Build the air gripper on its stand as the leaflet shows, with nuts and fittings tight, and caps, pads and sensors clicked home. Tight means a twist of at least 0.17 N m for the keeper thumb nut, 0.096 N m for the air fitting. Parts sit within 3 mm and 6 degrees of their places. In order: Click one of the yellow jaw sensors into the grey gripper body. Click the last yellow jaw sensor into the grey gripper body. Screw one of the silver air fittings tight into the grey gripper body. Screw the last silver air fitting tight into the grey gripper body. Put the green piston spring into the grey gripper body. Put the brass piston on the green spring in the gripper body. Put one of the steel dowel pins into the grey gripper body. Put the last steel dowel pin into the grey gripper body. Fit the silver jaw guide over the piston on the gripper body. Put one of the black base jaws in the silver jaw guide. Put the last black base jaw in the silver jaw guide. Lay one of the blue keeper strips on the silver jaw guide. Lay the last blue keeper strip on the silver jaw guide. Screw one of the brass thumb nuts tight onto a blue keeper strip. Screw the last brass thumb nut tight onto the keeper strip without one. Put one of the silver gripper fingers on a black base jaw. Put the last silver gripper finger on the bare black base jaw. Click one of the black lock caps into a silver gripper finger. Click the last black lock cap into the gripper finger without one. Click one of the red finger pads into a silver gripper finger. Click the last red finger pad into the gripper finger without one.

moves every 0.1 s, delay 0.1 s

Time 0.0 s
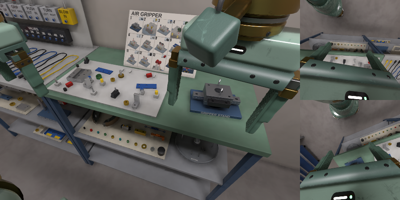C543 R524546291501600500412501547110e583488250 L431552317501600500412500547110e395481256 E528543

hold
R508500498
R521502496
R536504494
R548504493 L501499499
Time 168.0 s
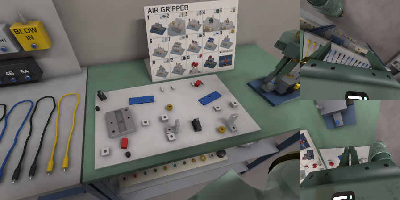C549 R611580348500600500538500407007e629525278 L389552223500600501412501452110e419479158 E471549

R550495519500501499500e497507514
R550495519e496510519
R550496520501501499500
R549498520
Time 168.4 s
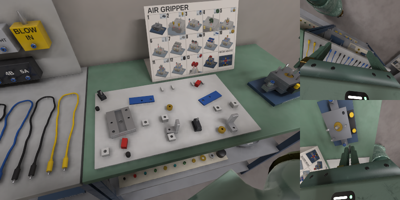C549 R633577356499600500536500407007e628529285 L389552223500600501412501452110e419479158 E471549

R544503518
R531512513500501498500
R519520508
R509522505
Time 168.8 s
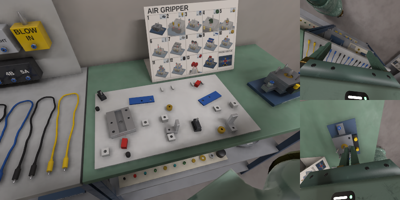C549 R650580362499600500535500406007e623534295 L389552223500600501412501452110e418479158 E471549

R502519503
R499512501
hold
hold
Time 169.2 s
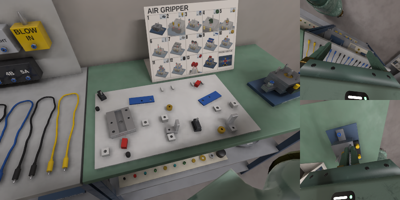C549 R652587362501600500535500406007e623534296 L389552223500600501412500452110e418479158 E471549

hold
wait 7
R499499501
hold
hold
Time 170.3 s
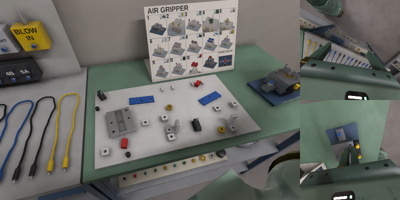C549 R651587363500600500535500406007e623535296 L389552223500600501412500452110e418479159 E471549

hold
R499505499
R499509498
R500509498
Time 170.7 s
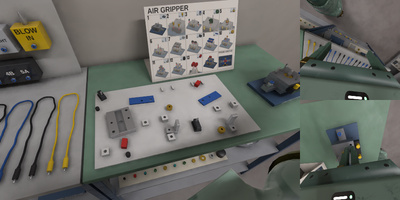C549 R651588363500600500535500406007e623534295 L389552223500600501412500452110e418479159 E471549

R500506499
hold
hold
hold
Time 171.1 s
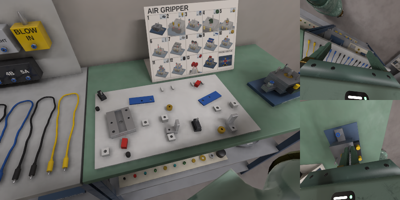C549 R651591362500600500535500406007e623535295 L389552223500600501412500452110e418479159 E471549

R500503500
R500506500
R500507500
R500504500
R500502500
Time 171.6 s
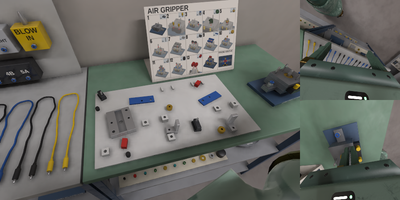C549 R651593362500600500535500406007e623535295 L389552223500600501412500452110e418479158 E471549

hold
hold
hold
R500499500500500500510
hold
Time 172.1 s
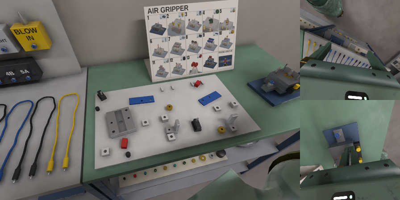C549 R651593362500600500535500406007e623535295 L389552223500600501412500452110e418479159 E471549

hold
hold
R500493499
R500482499
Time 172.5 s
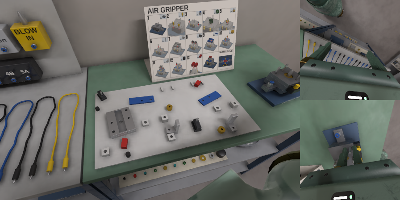C549 R651593362500600500535500406017e623535295 L389552223500600501412500452110e418479158 E471549

R492475498500498501540
R477477494500494501540
R462485491500490500540
R452495488500488499540
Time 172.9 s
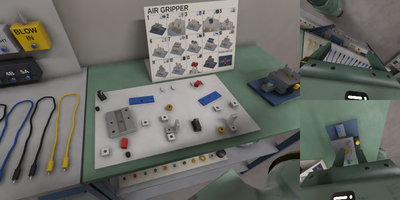C549 R644584361500600500540500409059e626531289 L389552223500600501412500452110e418479158 E471549

R446501487500486500540
R444503486499486501512e504496487
R445504486499486501500e503501491
R444504487499486501500
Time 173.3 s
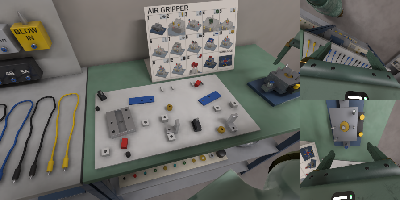C549 R622584356501600500557500418100e628528283 L389552223500600501412500452110e419479158 E471549

R444503487499486501500
R445504486499486501500
R445504487500486501500
R444504487500486501500
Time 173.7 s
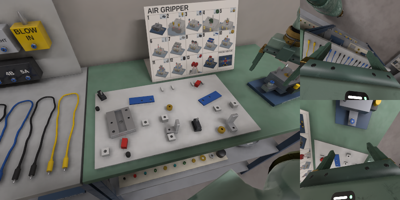C549 R599585350501600500573500432100e628528284 L389552223500600501412500452110e419479159 E471549

R444503487499486501500
R444503486499486500500
R445504487499486500500
R445504487500486501500
